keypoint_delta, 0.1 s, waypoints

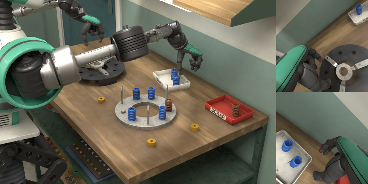R 199 701 1449, 1 100 -1, 83 -1 55, 52, tips 15 13 124, 24 80 126, 6 80 125, -10 41 66, -21 39 59. L -194 650 1627, 1 100 0, -83 1 -56, 33, tips 15 -13 124, 15 -80 125, 6 -44 75, -10 -40 67, -22 -39 60. Base. Camera 796, 0 48 87, 100 0 0

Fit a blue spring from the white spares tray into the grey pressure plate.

R472514534496500497503500503t501499500i500500500m500500500l500500500 L500500502498500493505501498t500500500i500500500m501500500r500500499l501500499 B500499500
